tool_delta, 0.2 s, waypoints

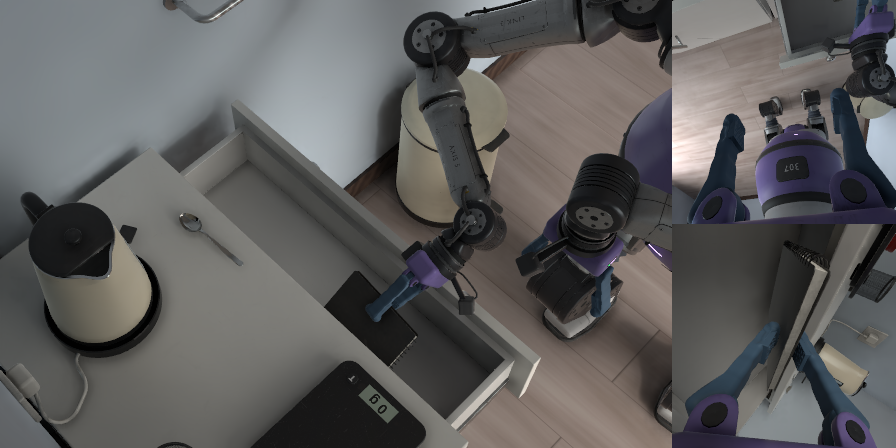R 56 1388 642, -74 50 -45, -39 -86 -33, 12. L 292 1125 567, 0 100 0, -70 0 71, 100. Camera 2169, -1 87 50, 100 1 0

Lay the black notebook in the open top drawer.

R507491521508502498499 L500500500
